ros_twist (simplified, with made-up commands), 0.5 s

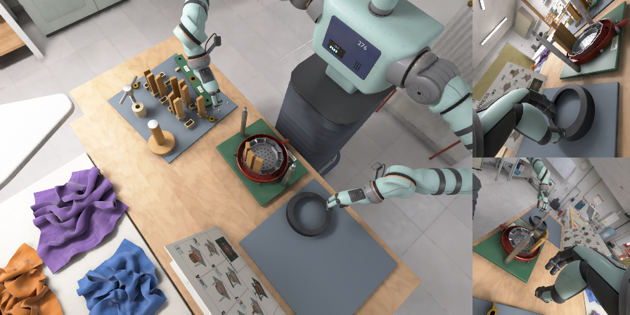R 502 -164 209, -1 2 -100, 26 97 1, 33, tips 13 17 105, 20 62 105, 5 62 105. L 401 325 92, 18 5 -98, -84 53 -12, 26, tips 12 -20 105, 20 -59 105, 5 -58 105. Base. Camera 800 266 952, -28 -28 -92, -77 64 4

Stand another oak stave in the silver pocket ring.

right_twist: {linear: {x: 0.000, y: -0.144, z: -0.051}, angular: {x: -0.01, y: -0.03, z: 0.59}}
right_gripper: {position: 0.032}
right_thumb: {thumb_x: 0.000, thumb_y: 0.000, thumb_z: 0.000}
right_index: {index_x: 0.000, index_y: 0.000, index_z: 0.000}
right_middle: {middle_x: 0.000, middle_y: 0.000, middle_z: 0.000}
left_twist: {linear: {x: 0.000, y: -0.001, z: 0.000}, angular: {x: 0.00, y: 0.00, z: 0.00}}
left_gripper: {position: 0.027}
left_thumb: {thumb_x: 0.000, thumb_y: 0.000, thumb_z: 0.000}
left_index: {index_x: 0.000, index_y: 0.000, index_z: 0.000}
left_middle: {middle_x: 0.000, middle_y: 0.000, middle_z: 0.000}
cmd_vel: {linear: {x: 0.000, y: 0.000}, angular: {z: 0.000}}
